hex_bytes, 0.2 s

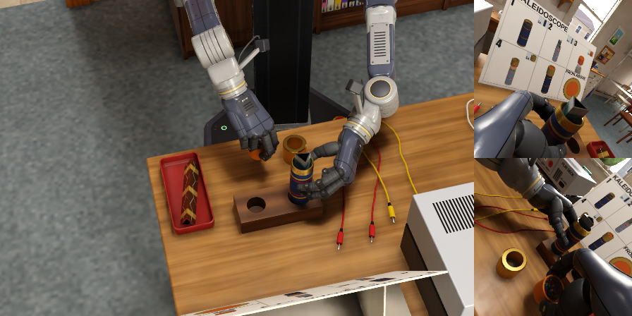R -4 1231 995, 0 100 0, 62 0 -78, 34, tips 15 22 124, 24 71 126, 6 70 125, -10 40 60, -21 40 54. L 81 1213 893, -91 37 -20, -22 0 98, 35, tips 15 -21 124, 24 -70 125, 7 -72 125, -10 -43 56, -22 -42 51. Base. Camera 1311, -3 79 62, 100 4 0

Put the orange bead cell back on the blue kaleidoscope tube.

80A8DC5E6800800800CD58008008008008008008008008008018067EF7FC80D7EE800800800800800800C91815800800800800800800800800800800800800800800800800800
